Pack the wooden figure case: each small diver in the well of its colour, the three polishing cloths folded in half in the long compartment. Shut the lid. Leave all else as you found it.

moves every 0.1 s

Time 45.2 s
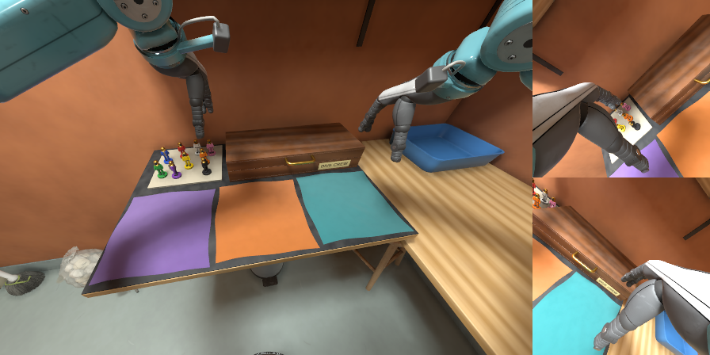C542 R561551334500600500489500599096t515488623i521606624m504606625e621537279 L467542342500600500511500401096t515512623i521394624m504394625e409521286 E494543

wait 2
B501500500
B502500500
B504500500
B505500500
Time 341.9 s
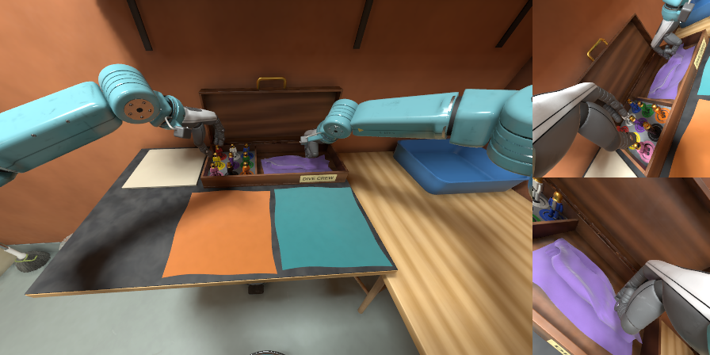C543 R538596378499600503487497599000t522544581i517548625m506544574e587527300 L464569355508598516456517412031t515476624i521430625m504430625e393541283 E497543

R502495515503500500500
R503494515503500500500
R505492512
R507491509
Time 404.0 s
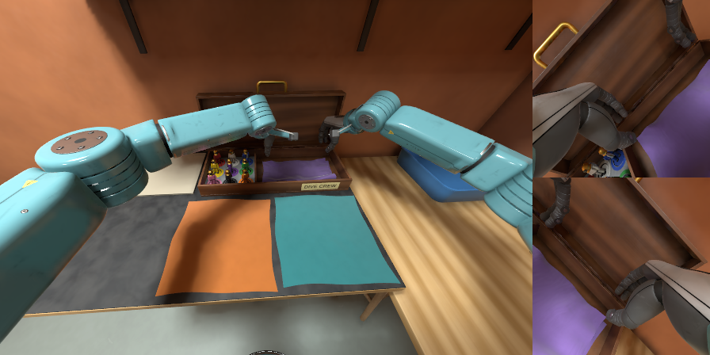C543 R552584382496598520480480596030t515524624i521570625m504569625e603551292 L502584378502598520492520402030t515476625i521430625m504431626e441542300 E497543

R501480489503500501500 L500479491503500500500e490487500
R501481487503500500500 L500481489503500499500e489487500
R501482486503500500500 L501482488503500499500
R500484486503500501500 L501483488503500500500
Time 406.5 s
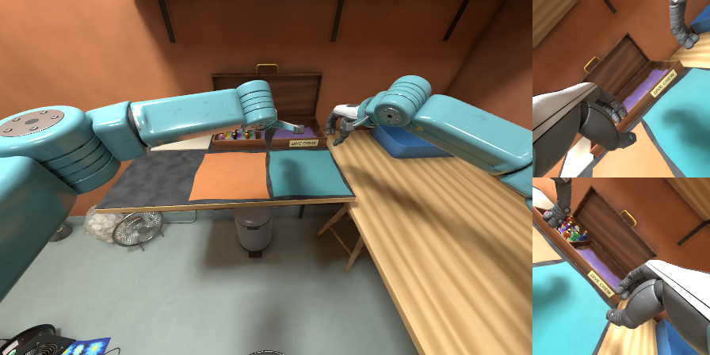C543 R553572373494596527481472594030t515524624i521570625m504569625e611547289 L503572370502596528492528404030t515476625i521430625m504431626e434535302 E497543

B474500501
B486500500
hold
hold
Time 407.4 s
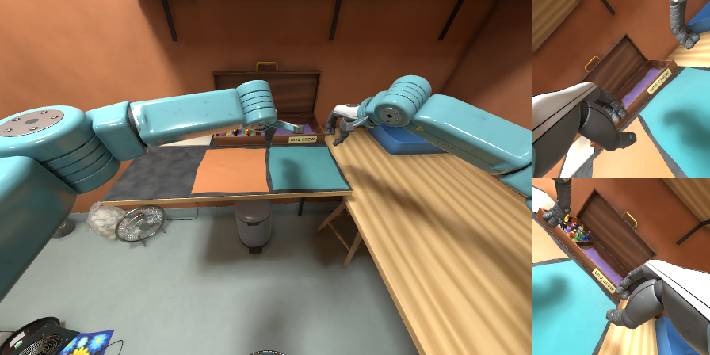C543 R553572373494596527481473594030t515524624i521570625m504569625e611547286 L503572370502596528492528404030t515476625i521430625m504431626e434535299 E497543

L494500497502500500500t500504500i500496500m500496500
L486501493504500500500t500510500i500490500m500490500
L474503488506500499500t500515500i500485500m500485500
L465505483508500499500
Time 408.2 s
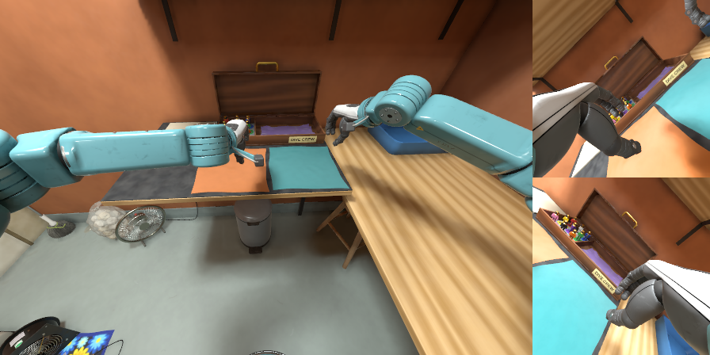C543 R553572373494596527481473594030t515524624i521570625m504569625e611547286 L481575360504589546493546412061t515491625i521415625m504415626e408539292 E497543

L462513482509500500500
L463514482509500499500e464513476
L464517483508500499500
L465519484508500499500
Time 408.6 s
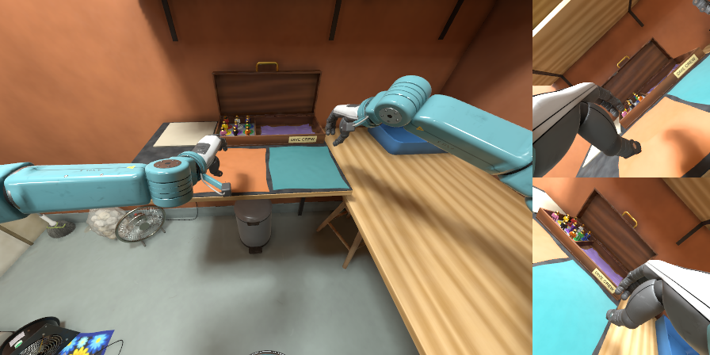C543 R553572373494596527481473594030t515524624i521570625m504569625e611547286 L466581353505582557493558419061t515491625i521415625m504415626e392546282 E497543

L466522485508499500500
L467524485508499500500
L469526486507500499500e479515471
L471526487507500499500e482512473
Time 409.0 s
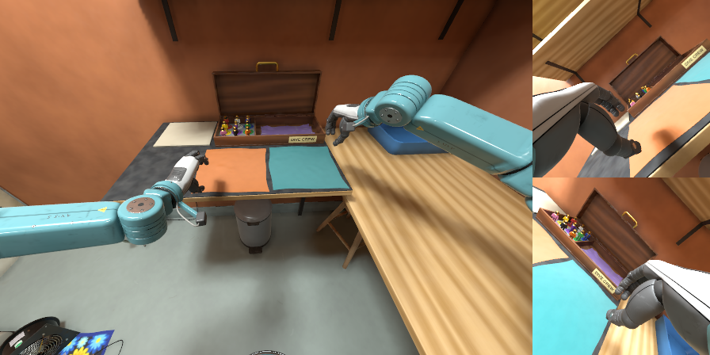C543 R553572373494596527481473594030t515524624i521570625m504569625e611547286 L454589348505575565494566425061t515491625i521415625m504415626e382553270 E497543

L477521490505500500500
L484515493503500500500
L492508497502500500500
hold
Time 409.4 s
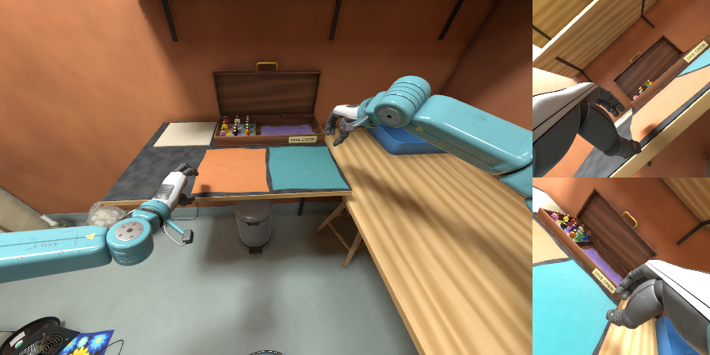C543 R553572373494596527481473594030t515524624i521570625m504569625e611547286 L445597344506571570494571429061t515491625i521415625m504415626e378557263 E497543

hold
hold
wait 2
L500499501
hold
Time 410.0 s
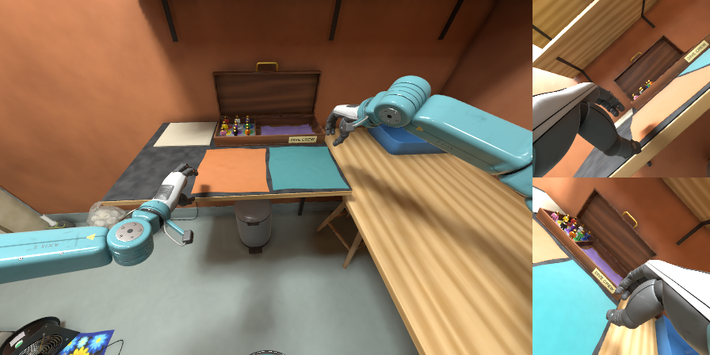C543 R553572373494596527481473594030t515524624i521570625m504569625e611547286 L445597344506571571494571430061t515491625i521415625m504415626e378557263 E497543

hold
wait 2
R496501499499500503500
R490501498498500507500
R483502497497500512500
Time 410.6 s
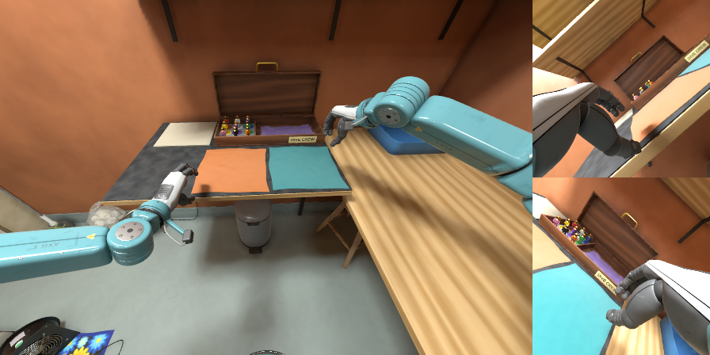C543 R550572372488596525483473595030t515524624i521570625m504569625e611548287 L445597344506571571494571430061t515491625i521415625m504415626e378557264 E497543

R477503495495501517500
R470502493493501522500e498503502
R464500490491502526500e496505503
R459497488488503531500e495508503 L500500500
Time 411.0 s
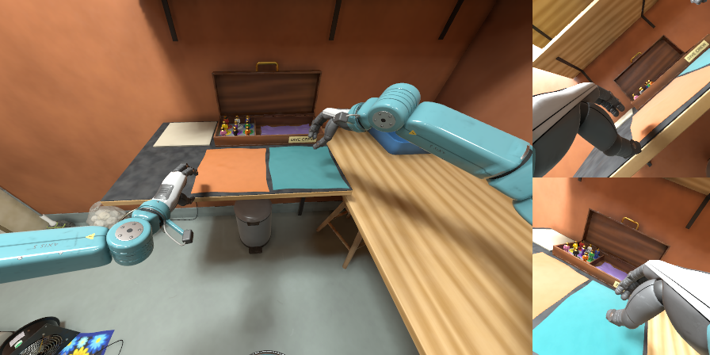C543 R535572368457589515493480598030t515524624i521570625m504569625e610550287 L445597344506571571494571430061t515491625i521415625m504415626e378557263 E497543

R456494486484503536500e494511503
R455489486481504540500e495511502
R456484485477505544500e494512502
R458478485472506547500e493513502
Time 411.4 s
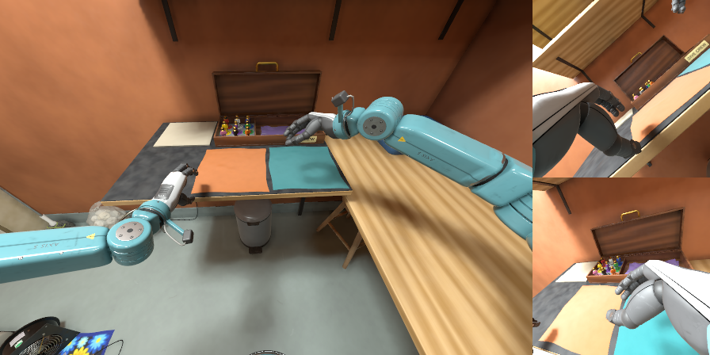C543 R515566362414551498503509599031t515524624i521570625m504569625e607555289 L445597344506571571495571430061t515491625i521415625m504415626e378557264 E497543

R463473487467506549500e493515502
R469470491463506551500e492516502
R477468496459506553500e492518501
R486467501455506554500e491518500
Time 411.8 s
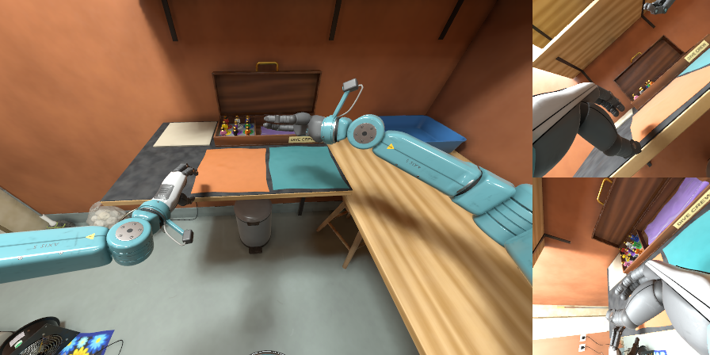C543 R503549359403477499485559580031t515524624i521570625m504569625e604561289 L445597344506571571494571430061t515491625i521415625m504415626e378557263 E497543

R495471508451505555500e490519500
R503478514448504556500
R510488519446503557500
R507498515448501554500
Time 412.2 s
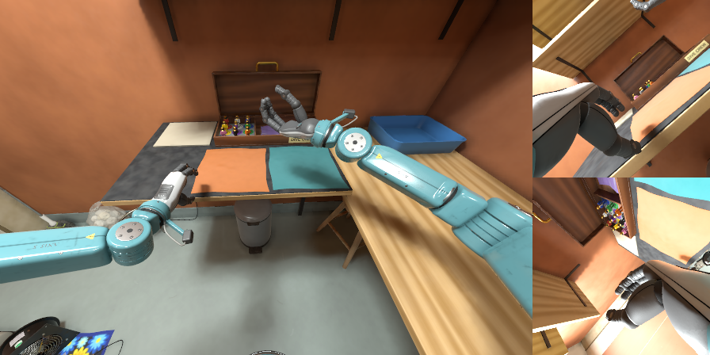C543 R506540367447428544432567529031t515524624i521570625m504569625e600569289 L445597344506571571494571430061t515491625i521415625m504415626e378557263 E497543

R500509507453499550500e488517499
R494517501456498548500e487516499
R493524497457497547500e487515499
R493529495458497546500e488514499
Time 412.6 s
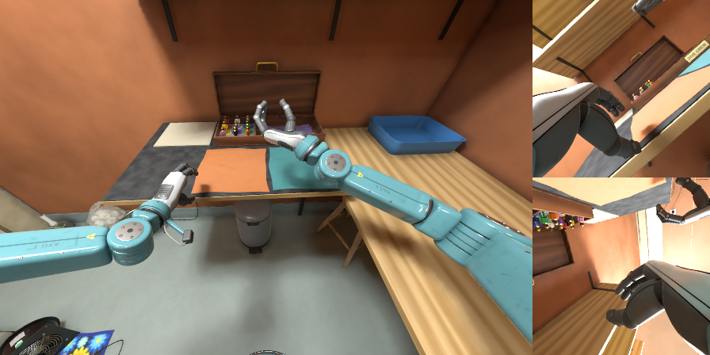C543 R506549369490449586401515498031t515524624i521570625m504569625e595575289 L445597344506571571494571430061t515491625i521415625m504415626e378557264 E497543

R493533493459498546500e488514499
R493535491461499545500e488513499
R493537488463500543500e489512498
R494538485465501540500e489511497
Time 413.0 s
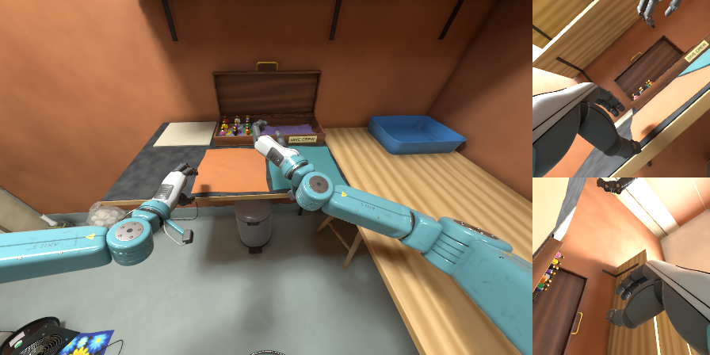C543 R503565365506503600412452506031t515524624i521570625m504569625e590581288 L445597344506571571494571430061t515491625i521415625m504415626e378557263 E497543

R494537483468503538500e490510497
R494535482470504535500e490510497
R494533482473505532500e490510498
R495530481476507529500e491508498
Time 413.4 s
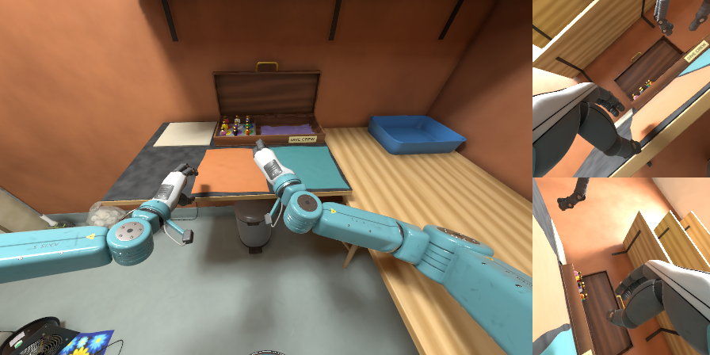C543 R501582357499545589445425537031t515524624i521570625m504569625e586585287 L445597344506571570494571430061t515491625i521415625m504415626e378557263 E497543

R496528481479507526500e492507498
R497524482482507522500e493506497
R498521484484506519500e494506497
R498516486487506515500e495505498
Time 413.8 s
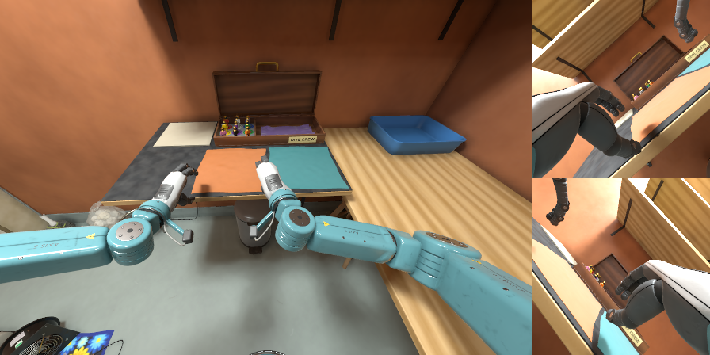C543 R499592349490565575474425561031t515524624i521570625m504569625e583588286 L445597344506571571494571430061t515491625i521415625m504415626e378557264 E497543

R499513489490505512500e496504499
R499510491492504509500e497503499
R500507494495503506500e498502499
R500503497
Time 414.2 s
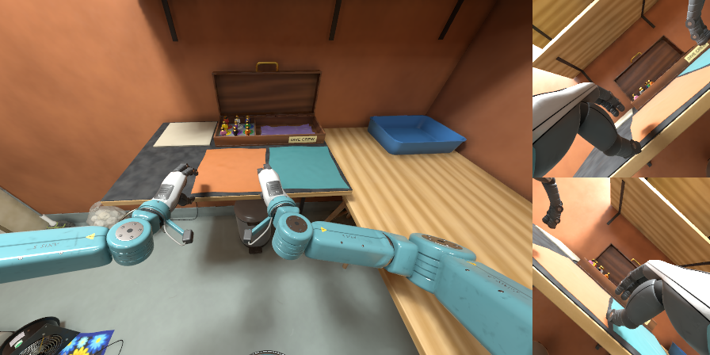C543 R499596345486570570486429569031t515524624i521570625m504569625e582589285 L445597344506571571494571430061t515491625i521415625m504415626e378557264 E497543

hold
hold
R500502500t500497500i500502500m500503500 L500503500t500502500i500499500m500499500
R500505500t500492500i500508500m500508500 L500506500
R500510500t500488500i500512500m500512500 L500510500
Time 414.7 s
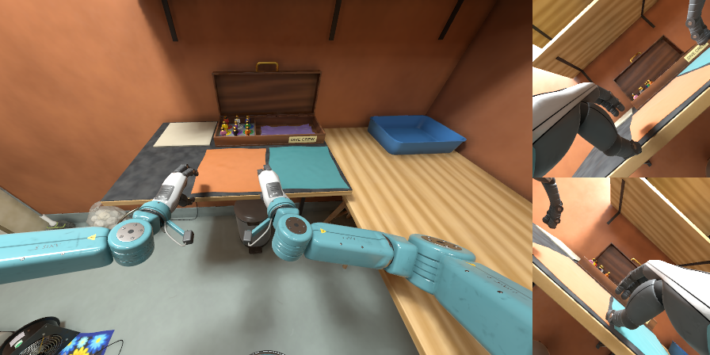C543 R499597345486570570486429569033t515523624i521571625m504571625e582590285 L445598344506571571494571430062t515492625i521415625m504415626e378557264 E497543

R500514501 L500514500m500499500
R500517501499500500500 L500517499
R500518501t500497500 L500518499
R500518500 L500517500e504506503
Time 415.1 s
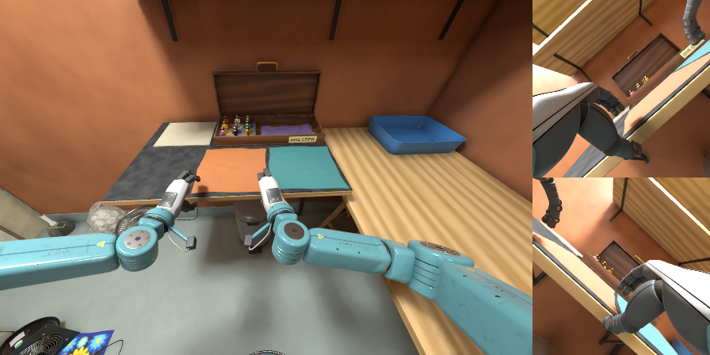C543 R499604346486571569486429570055t515512624i521582625m504582625e582592282 L445605344506571571494571430064t515493625i521414625m504414625e379561264 E497543

R500516500 L500516500e504505504
R499512500 L500512500
R500509500e500500500 L500509499
R500506500 L500506500
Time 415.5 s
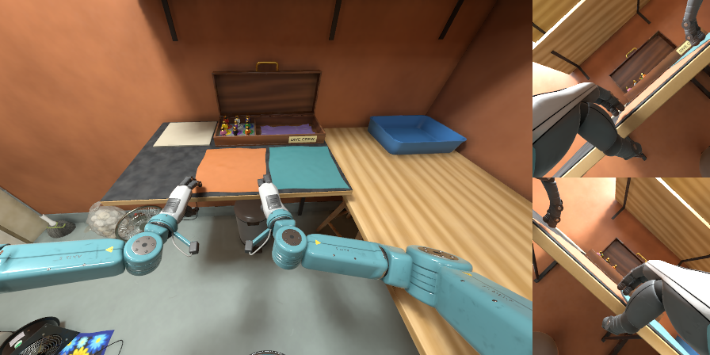C543 R499609345486571569486430570056t515511624i521582625m504582625e581593281 L445610344506571571494571430064t515493625i521414625m504414625e380562265 E497543

R501505500 L500505500
R500505500 L501504500
R500503500 L500503500
L500502500
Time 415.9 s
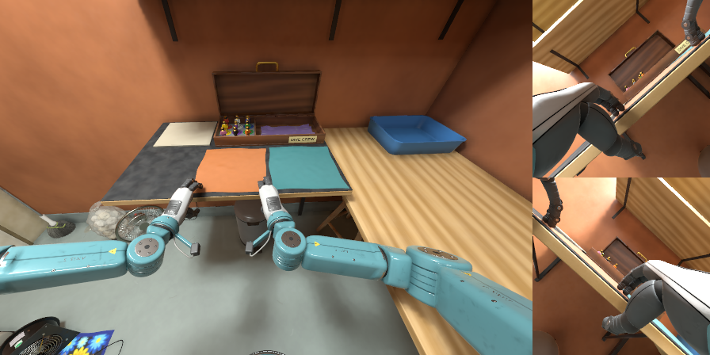C543 R499611346486571569486429569056t515511624i521582625m504582625e581594281 L445612344506571571494571430064t515493625i521414625m504414625e381563265 E497543

Rt500501500 Lt500498500i500502500m500502500
R500500499t500505500i500497500m500498500 L500500498t500497500m500501500
R500500498t500503500i500498500 L500499497t500493500i500505500m500503500
R500499497t500503500m500499500 L500499496t500497500m500504500
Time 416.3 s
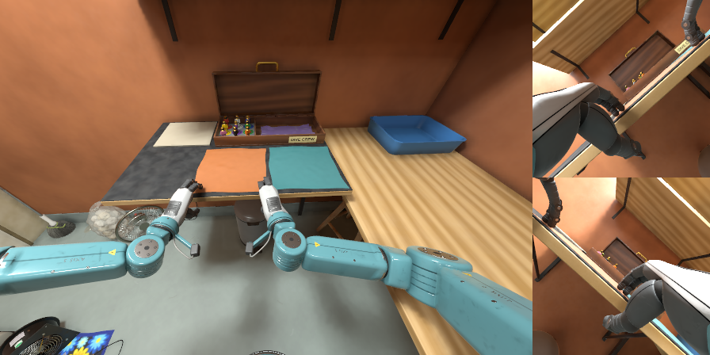C543 R499611345486571569486429569053t515514624i521582625m504582625e581594281 L445611343506571571494571430061t515490625i521415625m504414626e381563265 E497543

R500499496t500507499i500494500m500497499 L500498495t500498500i500503500m500502500
R500499496t500502500i500496500m500496500 L501498495t500493499i500506499m500504499
R500498496t500504500m500498500 L501498496t500496500i500504500m500505500
R500498496t500500501m500499500 L500498496t500496500i500505500m500505500
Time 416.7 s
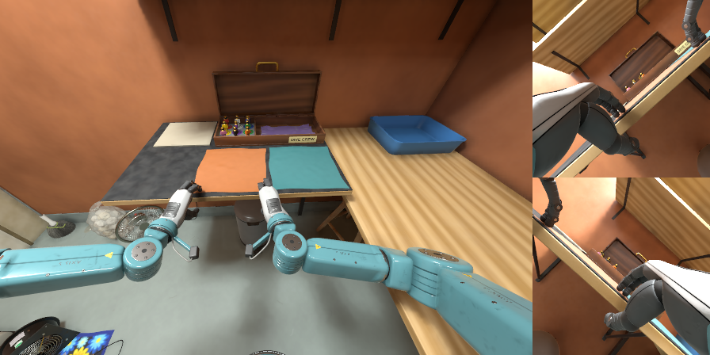C543 R499610344486571569486429569046t515518624i521579625m504579625e582594280 L445611342506571571494571430052t515485624i521419625m504418625e380563264 E497543

R500499497t500503500i500495500m500495500 L500498496t500497500i500505500m500505500
R500499497t500502500 L501498496i500505500m500505500
R500498496t500503500i500496500m500495500 L501498496i500502500m500501500
R500498496t499500500i501500500m500499500 L500498496i500501500m500502500
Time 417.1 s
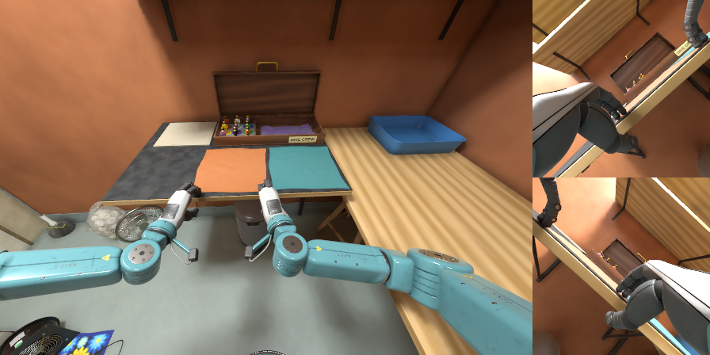C543 R499610342486571569486429569041t515520624i521575625m504576625e582594280 L445610340506571571494571430043t515482624i521424625m504423625e379563263 E497543

R500499496t500505500i500497500m500499500 L500498496t500496500i500504500m500505500
R500499497t500501500i500498500m500498500 L501498496
R500499497t500504500i500496500m500495500 L501499496t500496500i500504500m500505500
R500498497t500503500i500496500m500495500 L500499496t500496500i500504500m500505500
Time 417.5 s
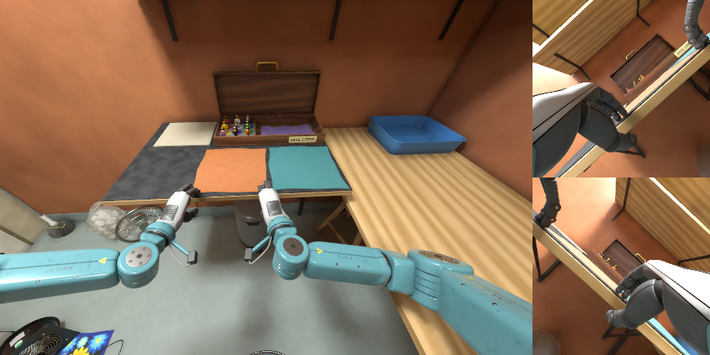C543 R499609341486571569486429570035t515523624i521572625m504573625e582595279 L446609338506571571494571430036t515479624i521428625m504428625e379563262 E497543

R500498496i500496500m500495500 L500498496i500504500
Rt500504499i500498500m500499500 Lt500499500i500501500m500501500
Rt500501500i500499500m500499500 Lt500494499i500504499m500502499
Rt500504500i500498500m500499500 Lt500492498i500505499m500503499
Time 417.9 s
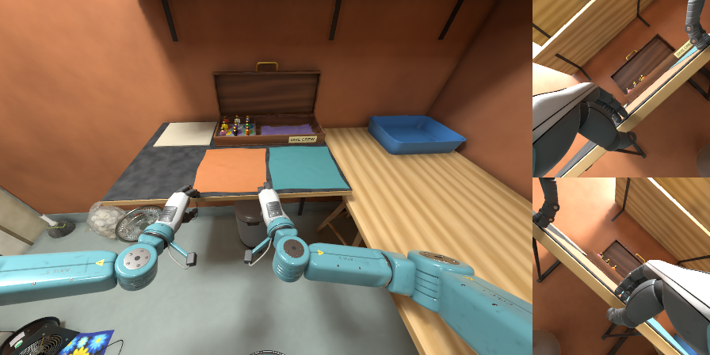C543 R499609340486571569486429570027t515527624i521569625m504569625e582595279 L446608337506571571495571430029t515475624i521431625m504431625e378563262 E497543

Rt500508498i500495499m500497499 Lt500499500i500500501m500501500
Rt500499500i500499500m500499500 Lt500497500i500501500m500502500
Rt500495500i500503500m500502500 Lt500499500
R500499501 L500499500t500501500i500499500m500499500
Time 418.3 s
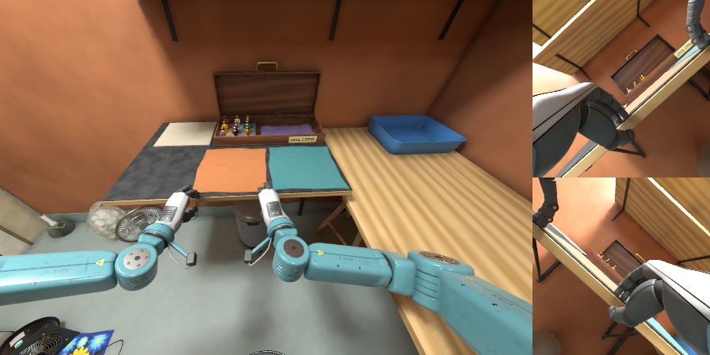C543 R499608340486571569486429569024t515528624i521567625m504568625e582595279 L446608337506571571494571430022t515471624i521434625m504433625e378563262 E497543

R500498501t500494500i500504500m500504500 L500499501t500507501i500495501m500496500
Rt500497500m500502500 Lt500508501i500494501m500495500
R500499502t500496500i500504500m500503500 L499499502t500507501i500494500m500495500
R500500504 L499500504t500506500i500495500m500496500
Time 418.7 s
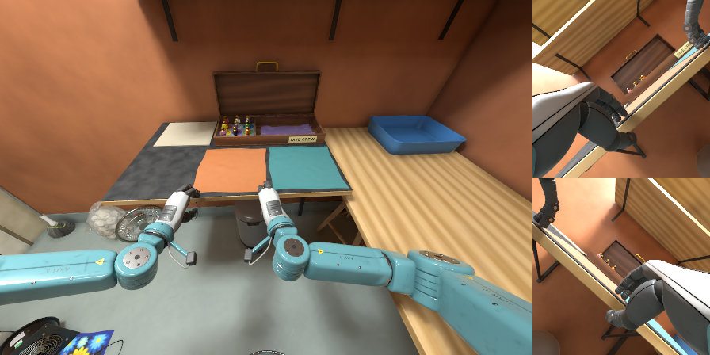C543 R499608340486571569486430570034t515523624i521571625m504572625e582595279 L446608337506571570494571430034t515477624i521429626m504428625e378563262 E497543

R500501504t500495500i500504500m500504500 L499501506m500497500
R499502504 L500502506t500505500i500495500m500495500
R500502505t500495500i500504500m500504500 L500502505t500504500
R500502505 L499502505t500505500i500495500m500495500
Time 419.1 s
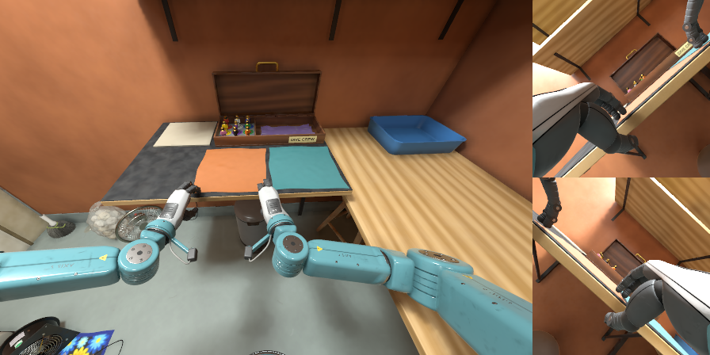C543 R499609342486571569486430570043t515518624i521575625m504576625e582595280 L445609340506571571494571430044t515483624i521423626m504423625e379563263 E497543

R500502505t500496500i500505500m500504500 L499502505t500504500
R500501505 L499502505t500505500i500495500m500495500
R500501505t500496500i500504500m500504500 L499503506t500504500e502498505
R500502505m500503500e500497503 L499503506t500505500i500495500m500495500
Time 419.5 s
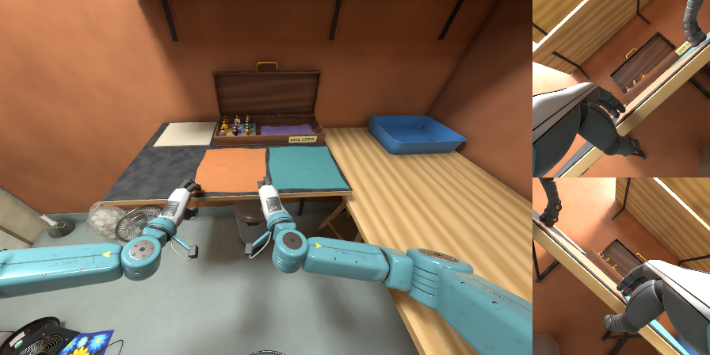C543 R499609344486571569486429570051t515514624i521580625m504580625e582594280 L445610342506571570495571430054t515488624i521418626m504418625e380563264 E497543

R500503504i500502500m500503500e499497503 L500503505t500504500
R500505503 L500506504t500504500i500497500m500497500
R500506502 L500507503i500498500m500498500
R500505501 L500504502
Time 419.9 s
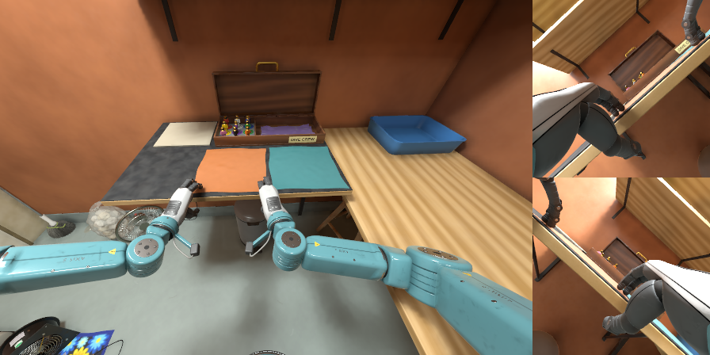C543 R499611346486571569486429569055t515512624i521582625m504582625e581594281 L445612344506570571494571430063t515492624i521414625m504414625e381563265 E497543

R500503500 L500503501
R500503501 L500504501
R499503501i500499501m500499500
hold
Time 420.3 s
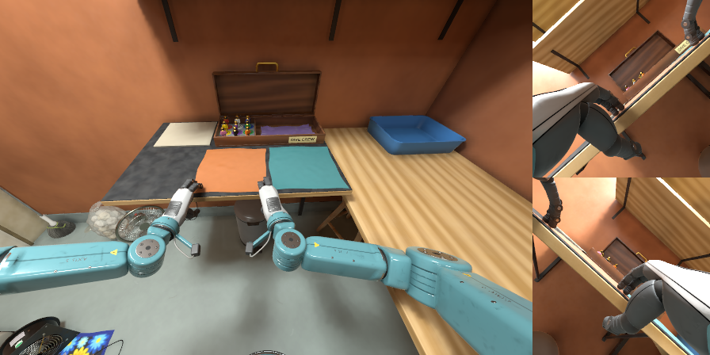C543 R499611346486570570486429569056t515512624i521583625m504583625e581594281 L445612344506570571495571430065t515493624i521412625m504413625e381564265 E497543

hold
R500503501 Li500502500
Rm501498500
Rt500501501m501497500 Lt500498500i500503500m500503500
R500502499t500503501i500499500m500499500 L500502499t500497500i500502500m500501500
R500501498t501507500i500497500m500498500 L500501497t500492500i500505500m500502500
R500500497t500503500m500495500 L500500495t500496500m500505500
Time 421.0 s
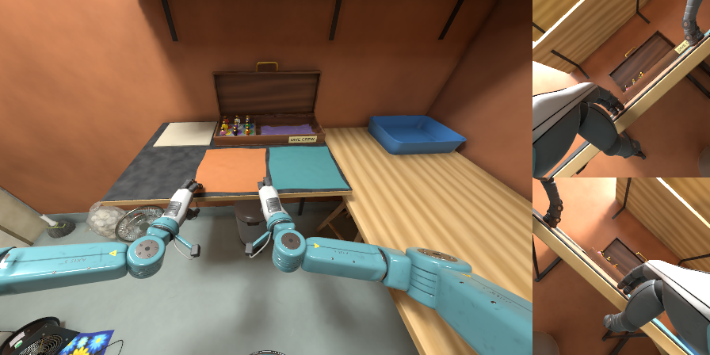C543 R499611345486571570486429569053t515516625i521584626m504583625e581594280 L445612343506570571495571430060t515488624i521413625m504413625e381564265 E497543

R500499496t500503500 L500499494t500496500m500505500
R500499495m500495500 L501499494t500498500i500506500m500505500
R500499496t500503500i500496500m500495500 L501499495t500496500i500505500m500505500
R500499496i500496500m500495500 L501498495i500505500m500505500
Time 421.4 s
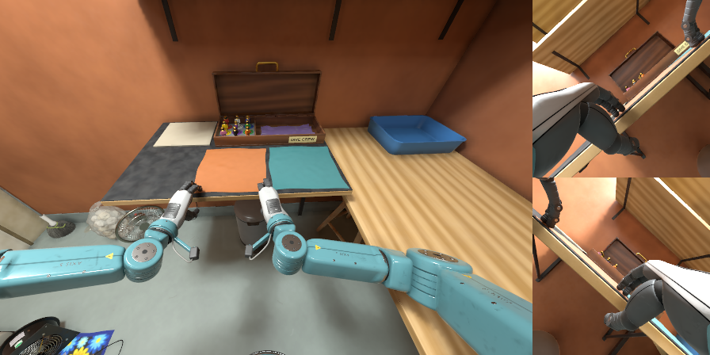C543 R499611344486571569486429569048t515517625i521581626m504580626e582594280 L445611341506570571494571430054t515485624i521416625m504416625e380564264 E497543

R500499496i500495500m500494500 L500498495i500505500m500505500
Ri500494500 Li500505500m500505500
R500500499t500504499i500497499m500498499 Lt500501500i500501500m500501500
Rt500501500i500497499m500497499 Lt500496500i500503500m500502500
Rt500504499i500495499m500497499 Lt500499500i500502500m500503500
Rt500507499i500492499m500495499 Lt500497500i500503500m500502500
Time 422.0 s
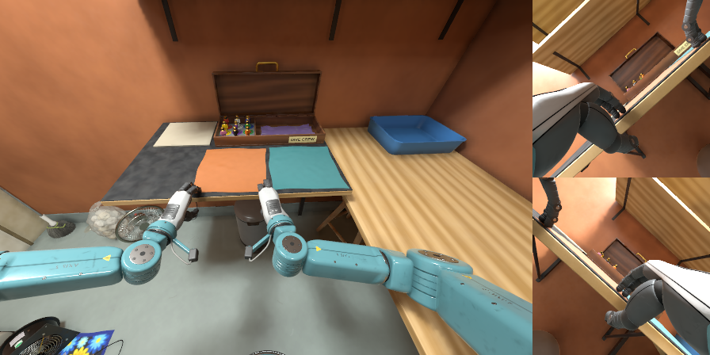C543 R499610343486571569486429569041t515521624i521577625m504577626e582595280 L445611340506570571494571430046t515482624i521420625m504420626e380563263 E497543

R500499500t500506499i500493499 L500499501
R500496501t500501500i500496500m500498500 L500496501t500501500i500501500
R500496502t500491501i500502500m500502500 L500496503t500505500i500498500m500499500
R500498503t500489501i500505500m500504500 L499498504t500507500m500498500
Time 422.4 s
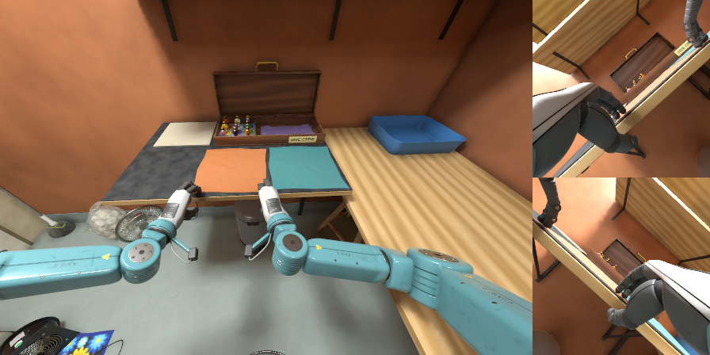C543 R499609343486571569486430570035t515524624i521573625m504575625e582594280 L445610341506571570494571429046t515482624i521421625m504421626e379563263 E497543

R500500503i500506500m500504500 L499500505t500507500i500496500m500496500
R500500504t500494500i500504500m500503500 L499500505i500497500
R500500504t500496500i500504500m500503500 L500501505t500504500i500496500m500496500
R500501504t500497500m500503500 L500501504t500503500
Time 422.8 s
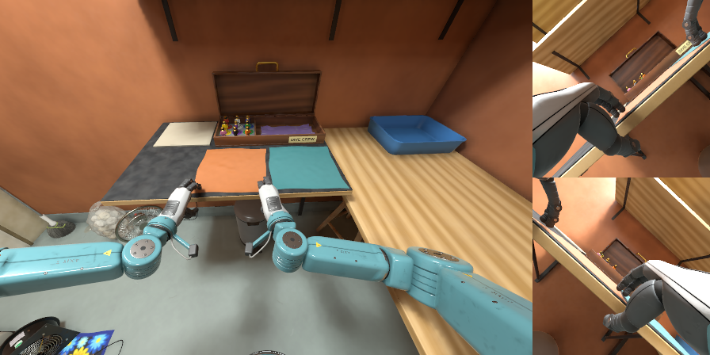C543 R499609344486571569486430570050t515514624i521579625m504579625e582594280 L445610343506571571495571430057t515489624i521417625m504417626e380563264 E497543

R500503503t500498500 L500503504
R500504503 L500504504
R500505502 L500505502
L500504501
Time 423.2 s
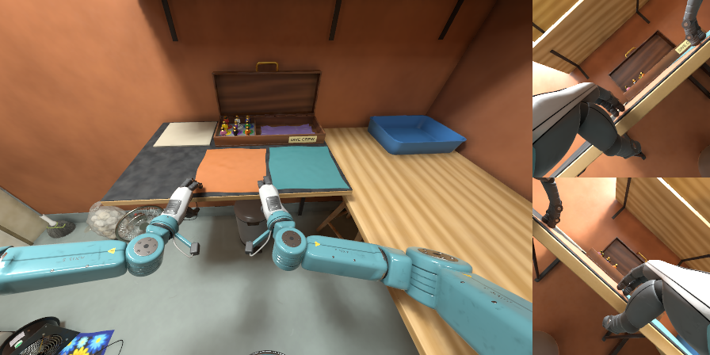C543 R499611345486571569486430570053t515513624i521581625m504581625e581594280 L445611344506571571494571430060t515491624i521415625m504415626e381564264 E497543

R500502500
R500502500 L500502500
L500503500
R500502500 L500503499
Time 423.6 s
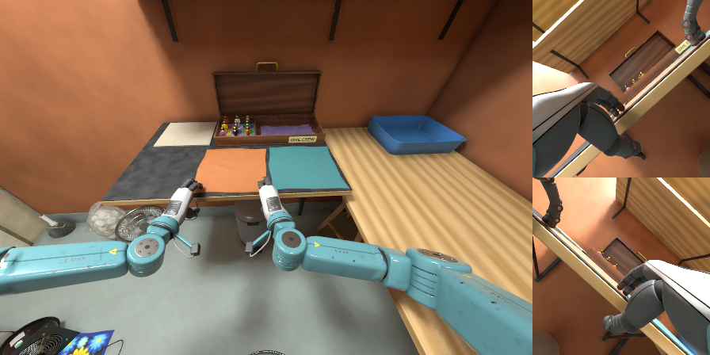C543 R499611346486571569486429569054t515513624i521582625m504582625e581595280 L445612344506570571494571430061t515491624i521414625m504415626e381564265 E497543

R500502499 L500502499
Re500498502 L500502499
R500501499 Li500502500
R500501499i499498500m500498500 L500502498m501502499
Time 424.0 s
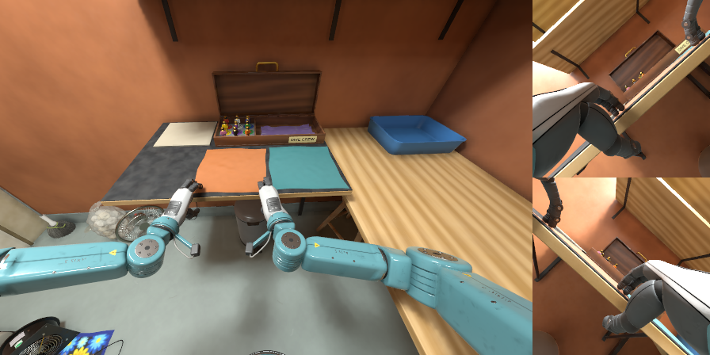C543 R499611345486571569486429569055t515513624i521583625m504583625e581594281 L445612344506570571495571430062t515491624i521414625m504414626e381564265 E497543

R499501498i499498501 Li500503500
Rm500497500 L500501498
R500501498i500497500 L500501498m500503500
Ri500496500m501497500 L500501497i500504500
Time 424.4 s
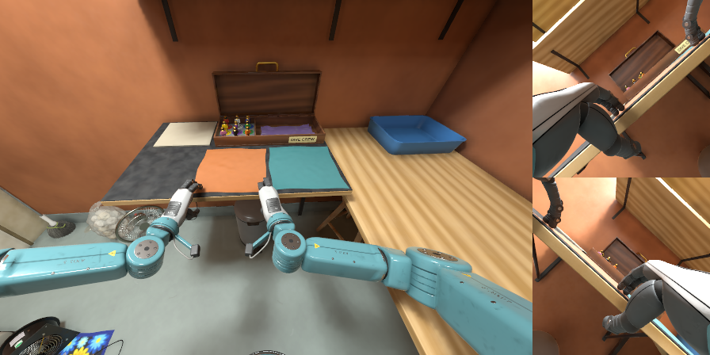C543 R499611345486571569486429569055t515513624i520583626m504582625e581594280 L445612343506570571495571430062t515491624i521414625m505414625e381564264 E497543

R500501498m501497500
Ri500496500 L500502498m500503500
R500501498i501495500m500496500 L500502498i500504500
L500502498
